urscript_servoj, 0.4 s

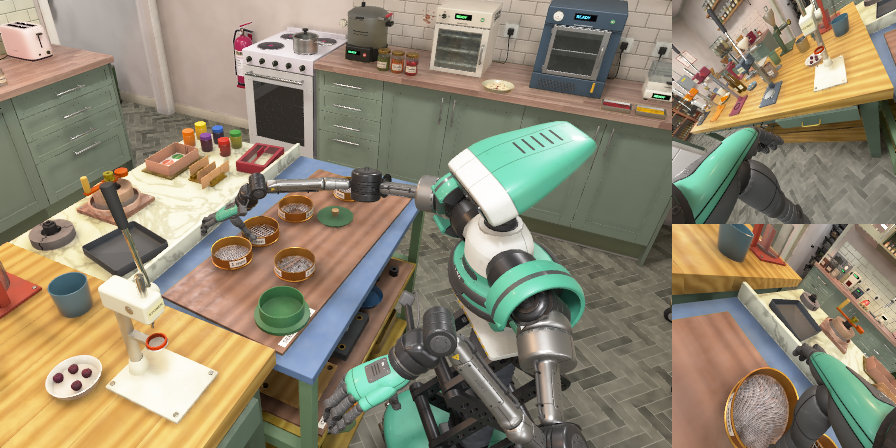R joints 87 42 -69 47 -119 60 -156, 715 -420 98, -1 1 -100, 95 -31 -1, 96, tips 15 -36 106, 21 130 107, 4 131 108, -13 131 105, -31 124 84. L joints 52 68 -2 113 71 -103 22, 460 380 295, 0 0 -100, -100 0 0, 96, tips 15 12 123, 21 -106 124, 4 -106 125, -13 -107 122, -28 -104 102. Torso joints 236. Base. Camera 607 881 1051, -15 -80 -57, -99 17 2
servoj([1.5106, 0.7271, -1.1978, 0.8202, -2.0813, 1.0518, -2.7163]) # right
rq_move(0) # right
set_thumb([0.015, -0.036, 0.106]) # right
set_index([0.021, 0.130, 0.107]) # right
set_middle([0.004, 0.131, 0.108]) # right
set_ring([-0.013, 0.131, 0.105]) # right
set_little([-0.031, 0.124, 0.084]) # right
servoj([0.8990, 1.1811, -0.0339, 1.9662, 1.2423, -1.7986, 0.3878]) # left
rq_move(0) # left
set_thumb([0.015, 0.012, 0.123]) # left
set_index([0.021, -0.106, 0.124]) # left
set_middle([0.004, -0.106, 0.125]) # left
set_ring([-0.013, -0.107, 0.122]) # left
set_little([-0.028, -0.104, 0.102]) # left
set_torso([0.236])
set_base([0.000, 0.000, 0.0000])

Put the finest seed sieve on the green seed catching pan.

servoj([1.4818, 0.7248, -1.2037, 0.8171, -2.0846, 1.0193, -2.7079]) # right
set_little([-0.031, 0.125, 0.083]) # right
servoj([0.9015, 1.1802, -0.0365, 1.9654, 1.2413, -1.7989, 0.3878]) # left
set_base([0.000, 0.000, 0.0003])
